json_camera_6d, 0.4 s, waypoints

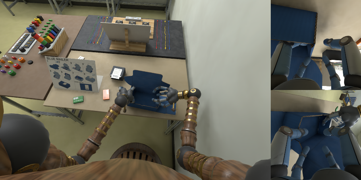R 168 58 1015, -82 11 56, -27 -94 -22, 75, tips 0 -48 179, 47 0 179, 0 47 179, -48 1 179. L -64 29 1081, 9 -15 98, -72 67 17, 74, tips 0 47 179, 47 -1 179, -5 -47 177, -47 0 179. Base. Camera 1020, 0 -50 -87
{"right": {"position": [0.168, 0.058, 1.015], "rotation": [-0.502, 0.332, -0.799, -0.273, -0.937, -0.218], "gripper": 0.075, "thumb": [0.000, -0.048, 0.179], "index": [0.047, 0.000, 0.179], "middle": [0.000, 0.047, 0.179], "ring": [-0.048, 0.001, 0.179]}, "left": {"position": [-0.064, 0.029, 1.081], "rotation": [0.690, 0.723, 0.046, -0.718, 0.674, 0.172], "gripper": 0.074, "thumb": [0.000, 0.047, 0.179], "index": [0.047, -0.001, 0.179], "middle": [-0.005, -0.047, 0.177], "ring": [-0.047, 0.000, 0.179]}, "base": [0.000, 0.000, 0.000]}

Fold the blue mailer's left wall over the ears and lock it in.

{"right": {"position": [0.167, 0.062, 1.020], "rotation": [-0.495, 0.323, -0.806, -0.265, -0.940, -0.214], "gripper": 0.080, "thumb": [0.000, -0.052, 0.179], "index": [0.047, 0.000, 0.179], "middle": [0.000, 0.047, 0.179], "ring": [-0.051, -0.006, 0.180]}, "left": {"position": [-0.075, 0.039, 1.097], "rotation": [0.695, 0.719, 0.004, -0.715, 0.690, 0.111], "gripper": 0.063, "thumb": [0.000, 0.046, 0.179], "index": [0.039, 0.008, 0.177], "middle": [0.005, -0.036, 0.177], "ring": [-0.047, -0.001, 0.179]}, "base": [0.000, 0.000, 0.000]}
